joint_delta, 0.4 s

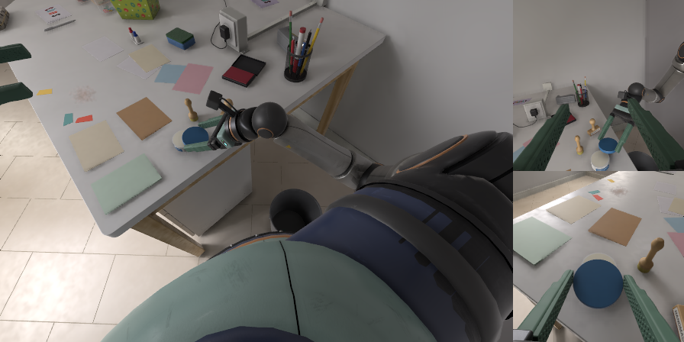R joints 12 30 -26 128 -147 63 6, 459 -81 802, 65 53 -55, 63 -78 -1, 68. L joints 54 33 -22 82 126 -83 123, 484 107 1045, -8 -99 -7, -100 8 -3, 80. Torso joints 223. Camera 95 -35 1225, 40 -26 -88, -53 -85 0

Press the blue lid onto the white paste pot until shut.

R512457475432466440479490
